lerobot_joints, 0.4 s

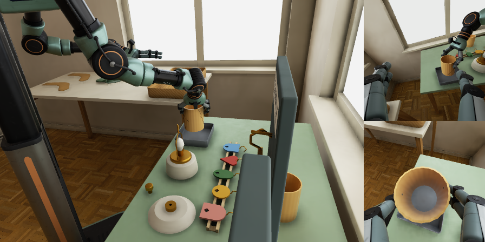R joints 14 -6 57 35 -57 10, 530 -49 140, 27 57 -77, 90 -43 0, 82, tips 0 -54 145, 12 46 147, -12 45 146. L joints -22 25 105 94 -37 -7, 461 202 324, 69 -65 -32, -73 -62 -29, 126, tips 0 75 145, 12 -74 147, -12 -74 147. Torso joints 945. Base. Camera 56 -900 578, 39 81 -45, 88 -47 -8
{"right_j1.pos": 13.8, "right_j2.pos": -6.1, "right_j3.pos": 57.3, "right_j4.pos": 35.0, "right_j5.pos": -57.3, "right_j6.pos": 10.2, "right_grip.pos": 65, "right_thumb_x.pos": 0.0, "right_thumb_y.pos": -53.9, "right_thumb_z.pos": 145.4, "right_index_x.pos": 11.5, "right_index_y.pos": 45.7, "right_index_z.pos": 146.6, "right_middle_x.pos": -11.5, "right_middle_y.pos": 45.4, "right_middle_z.pos": 146.5, "left_j1.pos": -21.8, "left_j2.pos": 25.5, "left_j3.pos": 104.6, "left_j4.pos": 93.9, "left_j5.pos": -37.4, "left_j6.pos": -7.2, "left_grip.pos": 100, "left_thumb_x.pos": 0.0, "left_thumb_y.pos": 75.2, "left_thumb_z.pos": 145.4, "left_index_x.pos": 11.5, "left_index_y.pos": -74.1, "left_index_z.pos": 146.5, "left_middle_x.pos": -11.5, "left_middle_y.pos": -74.1, "left_middle_z.pos": 146.5, "t1.pos": 945.0, "forward.pos": 0.0, "left.pos": 0.0, "turn_left.pos": 0.0}

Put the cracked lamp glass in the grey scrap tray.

{"right_j1.pos": 15.3, "right_j2.pos": -5.7, "right_j3.pos": 53.1, "right_j4.pos": 36.3, "right_j5.pos": -55.2, "right_j6.pos": 8.4, "right_grip.pos": 53, "right_thumb_x.pos": 0.0, "right_thumb_y.pos": -35.9, "right_thumb_z.pos": 144.9, "right_index_x.pos": 11.5, "right_index_y.pos": 30.6, "right_index_z.pos": 145.5, "right_middle_x.pos": -11.5, "right_middle_y.pos": 30.5, "right_middle_z.pos": 145.4, "left_j1.pos": -21.7, "left_j2.pos": 25.4, "left_j3.pos": 104.5, "left_j4.pos": 93.9, "left_j5.pos": -37.5, "left_j6.pos": -7.2, "left_grip.pos": 100, "left_thumb_x.pos": 0.0, "left_thumb_y.pos": 75.2, "left_thumb_z.pos": 145.4, "left_index_x.pos": 11.5, "left_index_y.pos": -74.1, "left_index_z.pos": 146.5, "left_middle_x.pos": -11.5, "left_middle_y.pos": -74.1, "left_middle_z.pos": 146.5, "t1.pos": 945.1, "forward.pos": 0.0, "left.pos": -0.1, "turn_left.pos": 0.0}
